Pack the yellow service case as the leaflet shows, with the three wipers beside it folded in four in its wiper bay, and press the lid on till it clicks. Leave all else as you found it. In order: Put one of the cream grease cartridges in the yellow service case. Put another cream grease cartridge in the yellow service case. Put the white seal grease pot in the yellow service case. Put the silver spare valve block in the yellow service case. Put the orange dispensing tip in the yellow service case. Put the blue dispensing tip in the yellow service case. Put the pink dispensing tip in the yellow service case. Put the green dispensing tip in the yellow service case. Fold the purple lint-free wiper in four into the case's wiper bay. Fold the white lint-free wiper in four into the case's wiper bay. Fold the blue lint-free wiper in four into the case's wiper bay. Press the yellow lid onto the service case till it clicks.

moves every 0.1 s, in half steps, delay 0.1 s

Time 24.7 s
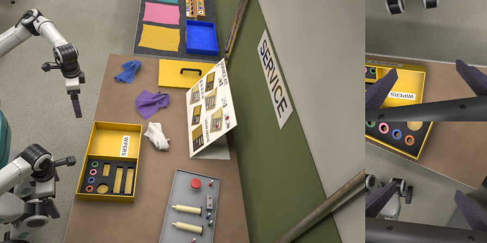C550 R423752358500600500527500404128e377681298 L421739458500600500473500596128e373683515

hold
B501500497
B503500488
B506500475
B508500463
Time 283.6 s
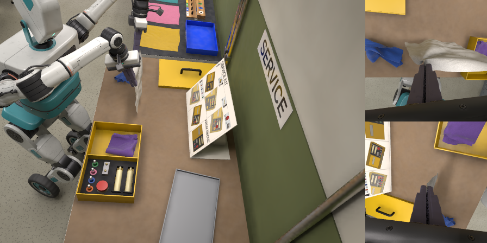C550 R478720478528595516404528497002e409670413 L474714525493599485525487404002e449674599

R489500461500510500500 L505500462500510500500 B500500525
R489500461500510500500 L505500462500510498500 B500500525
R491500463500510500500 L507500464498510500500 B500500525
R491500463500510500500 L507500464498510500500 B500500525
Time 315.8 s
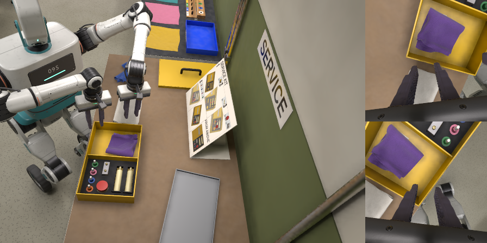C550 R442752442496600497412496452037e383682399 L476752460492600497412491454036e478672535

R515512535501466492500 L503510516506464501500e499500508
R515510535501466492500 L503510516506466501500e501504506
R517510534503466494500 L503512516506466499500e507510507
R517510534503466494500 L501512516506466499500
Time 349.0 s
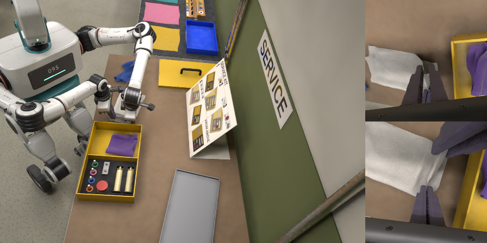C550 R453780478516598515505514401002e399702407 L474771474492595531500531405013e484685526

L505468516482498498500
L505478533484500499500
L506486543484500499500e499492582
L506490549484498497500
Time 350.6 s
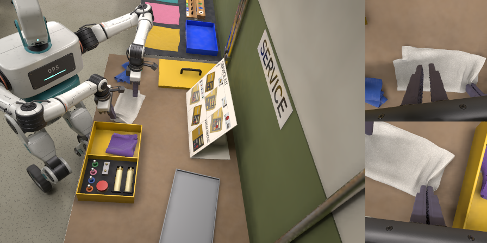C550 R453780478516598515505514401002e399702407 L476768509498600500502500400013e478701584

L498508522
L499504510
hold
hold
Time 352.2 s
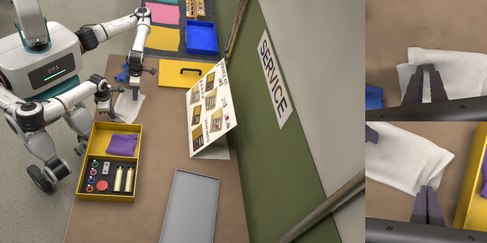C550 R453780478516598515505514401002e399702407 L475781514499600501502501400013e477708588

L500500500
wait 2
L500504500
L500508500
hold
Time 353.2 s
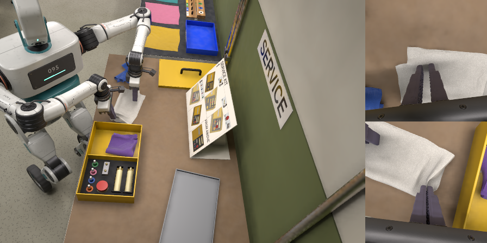C550 R453780478516598515505514401002e399702407 L474782514500600500502500400013e476708589

L485500511
L485500511
L485500509
L485500509
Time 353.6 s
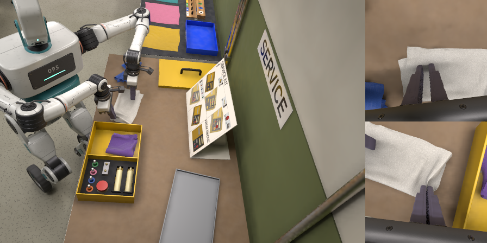C550 R453780478516598515505514401002e399702407 L471782517500600500502500400013e475710591

L485500509
L487500507
L492500505
L496500504
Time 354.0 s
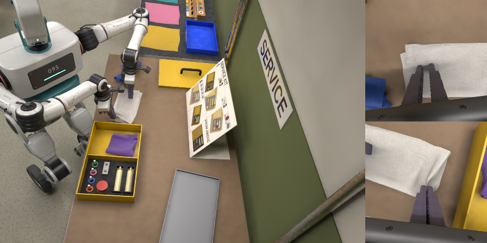C550 R453780478516598515505514401002e399702407 L469782518500600500502500400013e474711593

hold
hold
L498500502
L494500503
L490500503
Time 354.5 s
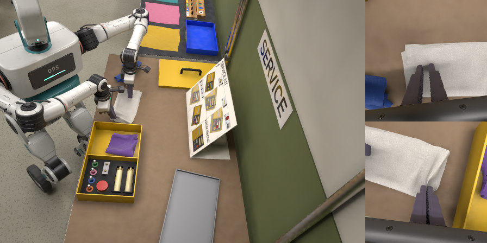C550 R453780478516598515505514401002e399702407 L468782519499600500502500400013e473712593

L490500503
hold
hold
L500500500
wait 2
L500492500
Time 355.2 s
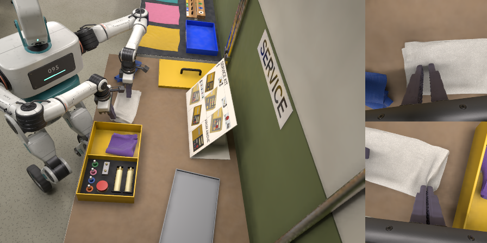C550 R453780478516598515505514401002e399702407 L466782519500600500502500400013e473712594

R500498500498500500500 L498482500500498502500
R500494500496500500500 L496470500
R500492500496500500500 L496460496500500502506
R500492500496502498500 L502462480500500502500
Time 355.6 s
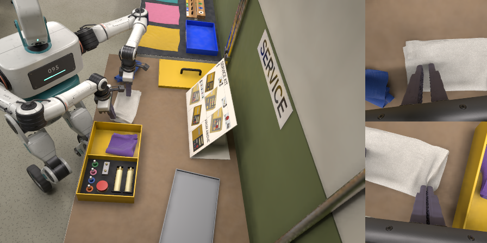C550 R453779478517598513505512401002e399701408 L466777519499600500503500400013e473711594

R500492500496502498500 L505470466500500504513
R500492500496500498500 L508478457
R500492500 L510482451500500504509
R500490500498500498500 L510482449
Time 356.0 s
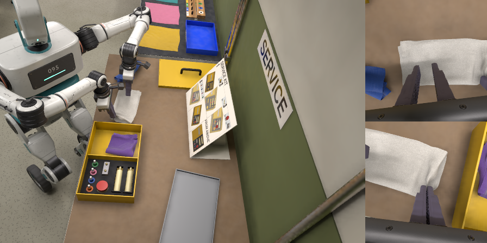C550 R453777478518598510504510401002e400699409 L467771511496600500503500400033e479703584

R500490500498500498500 L508482451498500502507
R500490500496500498500 L508482451498500504500
R500490500496502498500 L510482451500500504505
R502490500498502498500 L510486451
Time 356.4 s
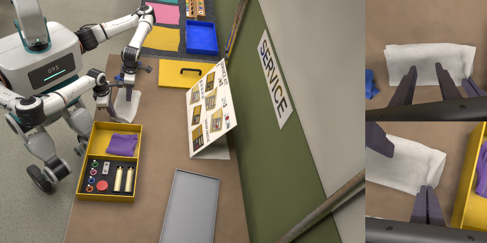C550 R453775478520598508504507400002e399697410 L469767500494600500503500400046e483696574

R502490500498500498500 L507490448500500502500
R500490500498500498500 L505496448
R500490500498500498500 L505502448498500502500e508480451
R500490498498500498500 L503506446498500504500
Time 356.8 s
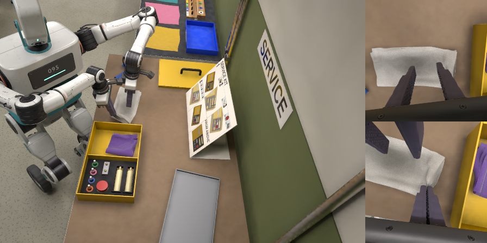C550 R453773478521598507504506400002e399696411 L470765491492600501503501400046e485693565

R500492500498500498500 L503506446
R500492500498502498500 L503506448
R500492500498500498500 L502506452500500502500
R500494500498500498500 L501504464
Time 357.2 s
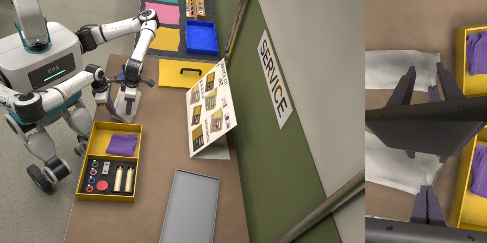C550 R453771478523597505503504400002e399694411 L471766478490600500503500400046e487690550

R502496500 L500502478
L501500490
hold
hold
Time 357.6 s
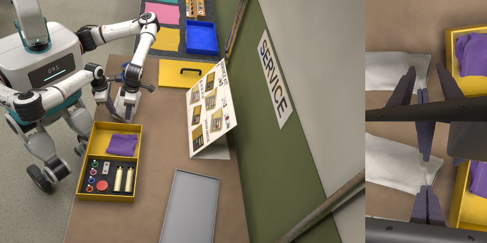C550 R453770478524597505503504400002e399694411 L471767474490599500503500400046e487689547

hold
hold
L498504500500500502500
R500498498 L496510500
R500496498 L494518499502500502500
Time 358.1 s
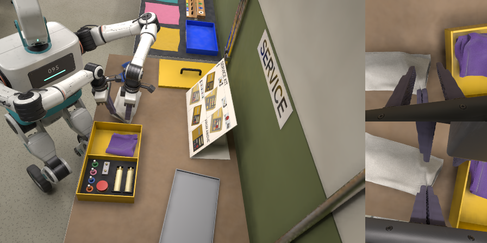C550 R453770478524597505503504400002e399694411 L470768473489599500503500400046e488690547

R500496500 L492522501506500503500
R500496500 L490526501506500503500
R500496500 L490528501504500504500
R500494500 L492528501504500502500
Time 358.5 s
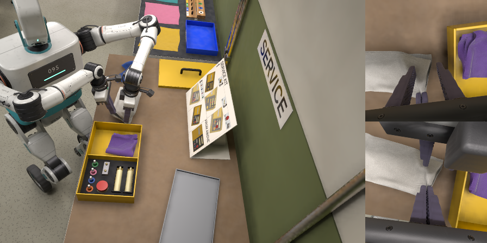C550 R453769478524597505503504400002e399693411 L468773474486599503503504400046e489692544

R500494500 L494528499504500502500
R500496500 L494528499
R502496500 L496526500502502500500
L496518500
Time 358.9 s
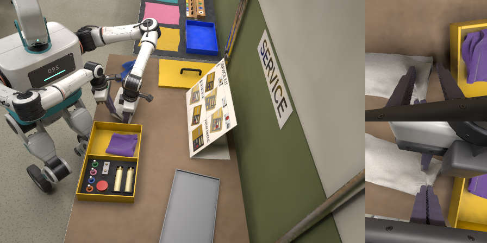C550 R453769478524597505503504400002e399693411 L467779474485599505502506400046e489694542

L498512500502500500500
L500506500
hold
hold
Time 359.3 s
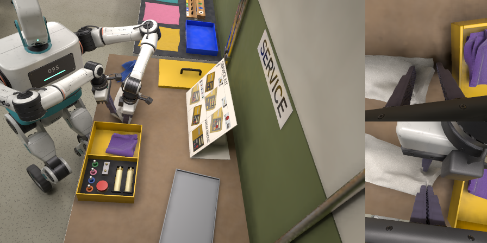C550 R453768478524597505503504400002e399693411 L467781474485599507502507400046e489695541

R500500500500500498500 L500500500498500498500
R500500500500500496500 L498500500498500496500
R500500498501500492500 L498500500497500494500
R502500498499500490500 L496500500497500492500e496486502
R502502496499500488500 L496502500497500492500
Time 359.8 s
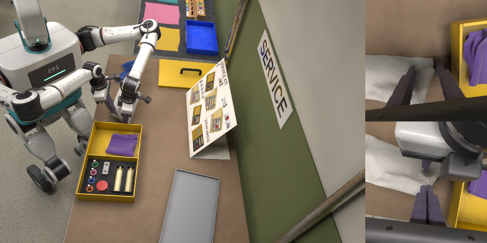C550 R453768478528596505504504400002e398692410 L467781474489599505502505400046e489693541

R502502496501500488500 L496504500497500492500
R501500494501500492500 L498504500497500494500
R500500496501500494500 L498504500
L498502500498498500500
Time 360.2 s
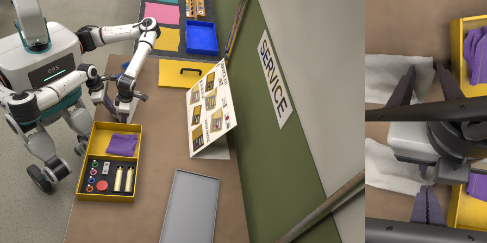C550 R454768477535594505504504400002e396692408 L466782473494600502502502400046e489692541

hold
L500500502500500500500
hold
L500502500
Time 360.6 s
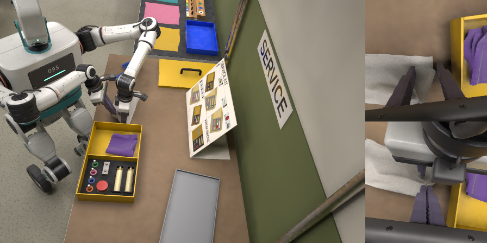C550 R454769477536593505504504400002e396692408 L466782474494600502503502400046e489692542

hold
hold
L498502500
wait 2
L500502502498500500489
